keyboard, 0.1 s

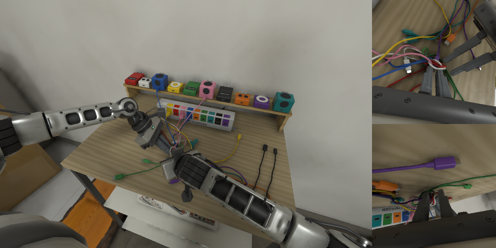R -47 475 344, -33 67 67, -90 0 -44, 19. L -66 473 386, 59 79 -14, -22 0 -98, 8. Base. Head 25 42. Camera 504, 0 67 74, 100 0 0

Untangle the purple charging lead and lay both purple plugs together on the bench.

R> d3 r3 q3 L> x8
